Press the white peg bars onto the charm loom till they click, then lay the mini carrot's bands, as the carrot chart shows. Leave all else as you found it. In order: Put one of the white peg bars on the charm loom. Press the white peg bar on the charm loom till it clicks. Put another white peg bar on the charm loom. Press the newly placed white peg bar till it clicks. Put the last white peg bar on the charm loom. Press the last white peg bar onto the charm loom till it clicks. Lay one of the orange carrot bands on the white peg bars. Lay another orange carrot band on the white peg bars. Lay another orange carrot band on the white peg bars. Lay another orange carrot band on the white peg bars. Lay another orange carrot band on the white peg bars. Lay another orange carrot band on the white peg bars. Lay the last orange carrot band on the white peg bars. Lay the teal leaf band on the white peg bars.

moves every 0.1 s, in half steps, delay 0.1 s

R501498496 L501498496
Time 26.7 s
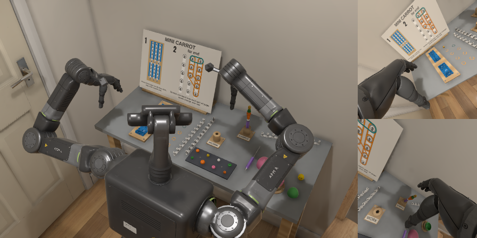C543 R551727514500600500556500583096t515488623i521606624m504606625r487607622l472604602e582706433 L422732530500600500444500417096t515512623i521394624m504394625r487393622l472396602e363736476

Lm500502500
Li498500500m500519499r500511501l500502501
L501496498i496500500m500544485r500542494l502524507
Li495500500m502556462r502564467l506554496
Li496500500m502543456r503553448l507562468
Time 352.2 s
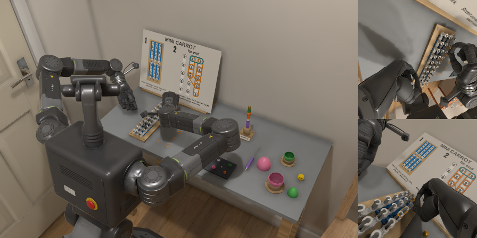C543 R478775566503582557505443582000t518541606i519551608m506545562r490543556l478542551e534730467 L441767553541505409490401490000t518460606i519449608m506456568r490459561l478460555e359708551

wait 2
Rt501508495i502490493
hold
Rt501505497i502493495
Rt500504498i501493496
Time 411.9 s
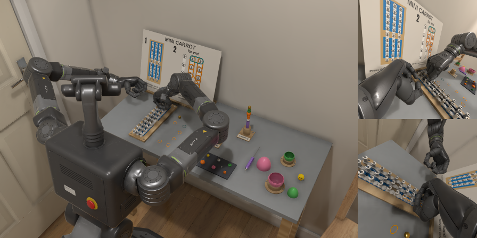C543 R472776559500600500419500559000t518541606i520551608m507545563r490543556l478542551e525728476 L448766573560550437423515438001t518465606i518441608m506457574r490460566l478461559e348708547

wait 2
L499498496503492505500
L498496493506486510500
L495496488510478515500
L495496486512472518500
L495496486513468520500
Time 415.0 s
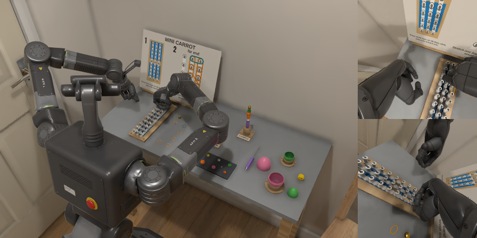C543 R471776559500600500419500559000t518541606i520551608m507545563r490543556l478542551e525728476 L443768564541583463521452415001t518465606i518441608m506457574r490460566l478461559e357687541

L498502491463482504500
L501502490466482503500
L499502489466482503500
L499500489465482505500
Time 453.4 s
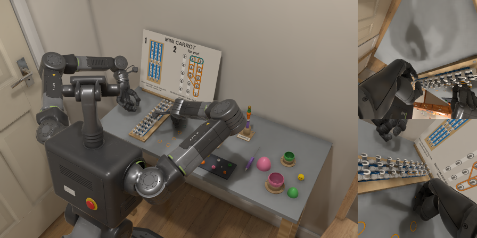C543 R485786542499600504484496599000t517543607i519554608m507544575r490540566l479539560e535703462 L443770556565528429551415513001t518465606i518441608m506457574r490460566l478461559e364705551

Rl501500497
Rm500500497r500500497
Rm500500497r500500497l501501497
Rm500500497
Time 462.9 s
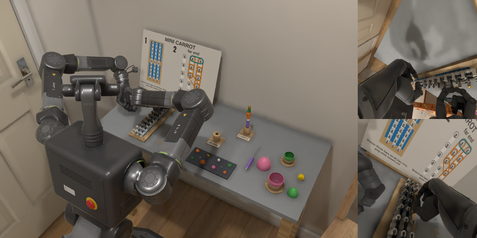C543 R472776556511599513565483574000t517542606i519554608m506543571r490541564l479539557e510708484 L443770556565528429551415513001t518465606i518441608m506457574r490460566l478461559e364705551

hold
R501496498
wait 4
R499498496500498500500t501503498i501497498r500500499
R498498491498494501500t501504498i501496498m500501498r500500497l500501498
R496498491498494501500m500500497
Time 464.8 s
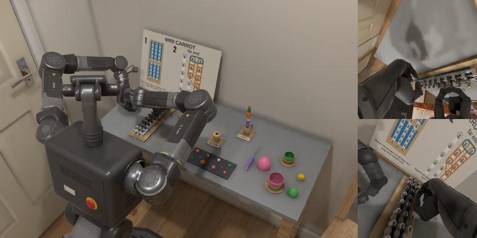C543 R471776554508599511560486579000t518543606i519554608m506545565r490542558l478542552e513708482 L443770556565528429551415513001t518465606i518441608m506457574r490460566l478461559e364705551

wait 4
R499496498500492500500t501506496i501493496
R499496498500482500500t501510494i501490494
R499496496498472499500m500500499r499501499
R499496496498466499500l500500499
R497496497498462501500m500500498
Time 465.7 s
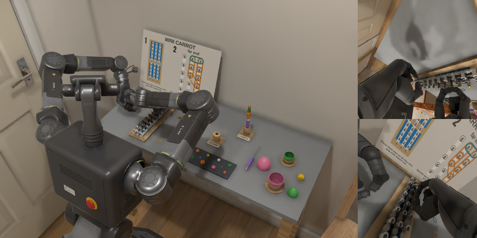C543 R471776554507599511551487585000t520544606i524552608m506545565r490542557l478542552e515708481 L443770556565528429551415513001t518465606i518441608m506457574r490460566l478461559e364705551

R495496496498460501500t500509494r500500499
R497496497498458501500
R497496497498460501500
R495496496498460501500
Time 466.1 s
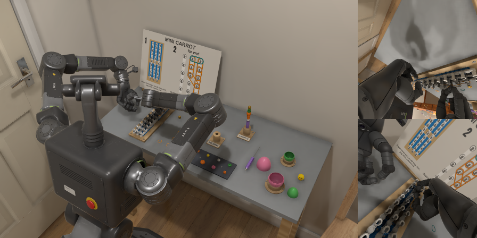C543 R471776554504599510528489595000t519544606i525552608m506545563r490543556l478542551e521709477 L443770556565528429551415513001t518465606i518441608m506457574r490460566l478461559e364705551

R493498496498460501500e519500484
R495498496497458503500
R495498496495458503500
R495496496498458501500
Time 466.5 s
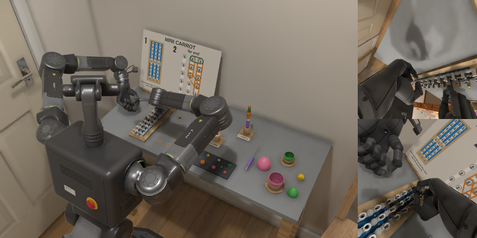C543 R470776554501600509501491600000t519544606i525552608m506545563r490543556l478541551e526709473 L443770556565528429551415513001t518465606i518441608m506457574r490460566l478461559e363705551

R493496496498458501500
R493496494498460501500
R493496494498460499500
R493496494498460499500
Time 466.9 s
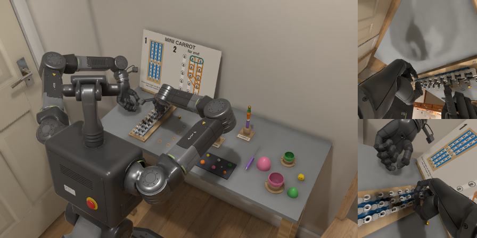C543 R470776554499600506474494596000t519544606i525551608m506545563r490543556l478541551e529710471 L443770556565528429551415513001t518465606i518441608m506457574r490460566l478461559e363705551

R493496496496458499500e501514502
R493498496496460499500
R491498495498460499500
R491498493498460499500
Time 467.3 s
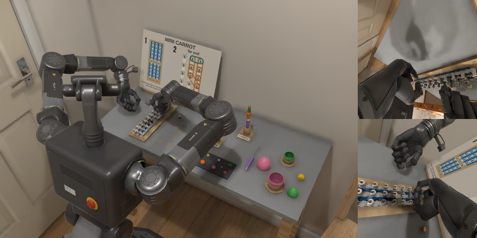C543 R469776554499600503449497586000t518544606i525551608m506545563r490543556l478541551e529713471 L443770556565528429551415513001t518465606i518441608m506457574r490460566l478461559e363705551

R491496493496458499500
R491496493496460499500
R490498493496464499500t501510494
R491498493498472499500
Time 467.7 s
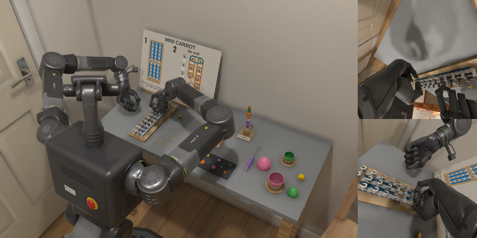C543 R469776554499600501428499569000t518544606i525551607m506545563r490543556l478541551e529720473 L443770556565528429551415513001t518465606i518441608m506457574r490460566l478461559e363705551

R491498493498478499500
R494500492
R494502492500494500500
R494504492
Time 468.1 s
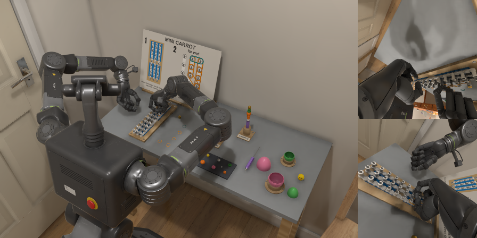C543 R468776554500600500419500558000t517544606i524551607m506545563r490543556l478541551e527723474 L443770556565528429551415513001t518465606i518441608m506457574r490460566l478461559e363705551

R493504494e495500503
hold
R495500495
hold
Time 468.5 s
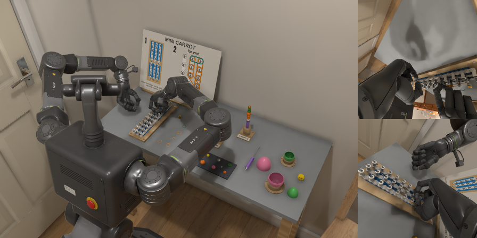C543 R468777554500600500418500558000t517544606i524550607m506545563r490543556l478541551e527723474 L443770556565528429551415513001t518465606i518441608m506457574r490460566l478461559e363705551

R496500493
hold
hold
Rt502508496i496495497
R494502492t502506497i496496498
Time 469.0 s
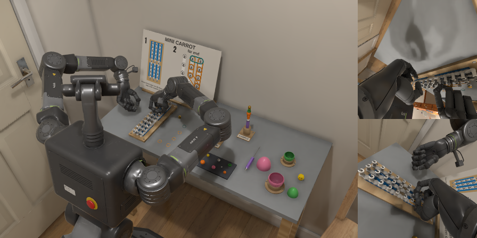C543 R468777554500600500418500558000t516544606i524550607m506545563r490543556l478541551e527723474 L443770556565528429551415513001t518465606i518441608m506457574r490460566l478461559e363705551

Ri497496498
Rt504505497
R496502493t504505498i500496497
Rt504504498
Rm500500501
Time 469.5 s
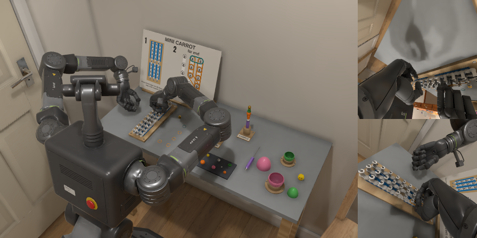C543 R468777554500600501418500558000t514543606i520552608m506545563r490543556l478541551e527723474 L443770556565528429551415513001t518465606i518441608m506457574r490460566l478461559e363705551

Rr500500501l501500501
Ri501496498m500500502
hold
Rr500500501
Rm500500501l500499501
hold
Rm500500501
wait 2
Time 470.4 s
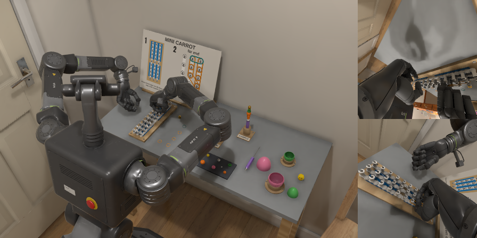C543 R468777554500600501418500558000t514543606i519553608m506544565r490542558l478540553e527723474 L443770556565528429551415513001t518465606i518441608m506457574r490460566l478461559e363705551

Rr500499501
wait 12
R493500494
R491496495t504505498i501495497r500501499
R493492494m500500499r500501498l500501499
R496490493m500500498
R501492490r500501498
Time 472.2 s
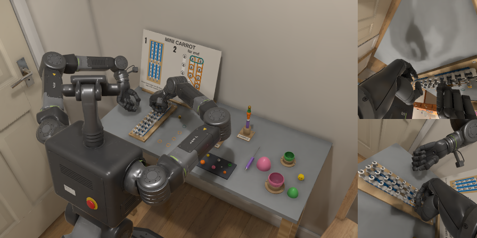C543 R467777554500600500418500558000t515543606i520552608m506544565r490542558l478541553e527723475 L443770556565528429551415513001t518465606i518441608m506457574r490460566l478461559e363705551

R501494488l500501499
R503496488m500501499
R503496488
hold
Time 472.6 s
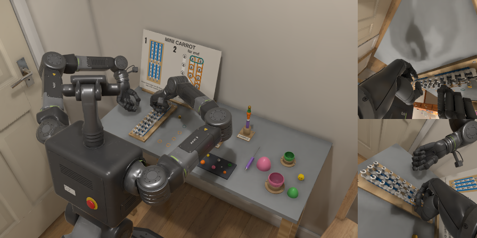C543 R469776553500600500418500558000t515543606i520552609m506545563r490543556l478542551e528723474 L443770556565528429551415513001t518465606i518441608m506457574r490460566l478461559e363705551

R498498491
hold
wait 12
R496502493
R496504493
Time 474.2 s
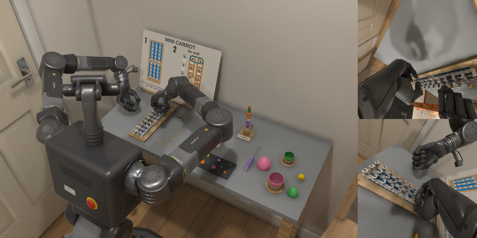C543 R469776553500600500418500558000t515543606i520553609m506545563r490543556l478542551e529723473 L443770556565528429551415513001t518465606i518441608m506457574r490460566l478461559e363705551

R496504493
R498504493m500499501l501499500
R498506493
hold
Rr500499501l500500501
Rt503504498
hold
Ri500496498
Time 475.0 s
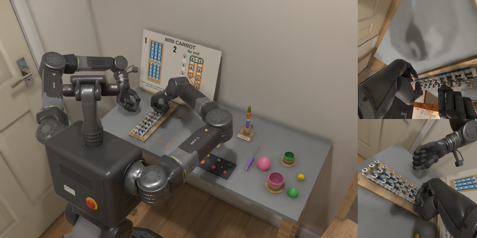C543 R469777553500600501418499558000t515544606i520552608m506544564r490542557l478541552e529723473 L443770556565528429551415513001t518465606i518441608m506457574r490460566l478461559e363705551

hold
hold
hold
R497504495
hold
hold
Rl501500500
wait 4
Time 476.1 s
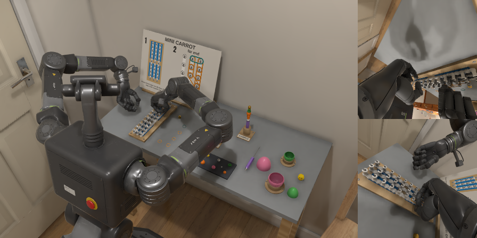C543 R469777553500600500418500558000t515543606i519552608m506544564r490542557l479541552e528724473 L443770556565528429551415513001t518465606i518441608m506457574r490460566l478461559e364705551

hold
hold
R498500493503500505500
R498500491506500508500
R500502492507500510500
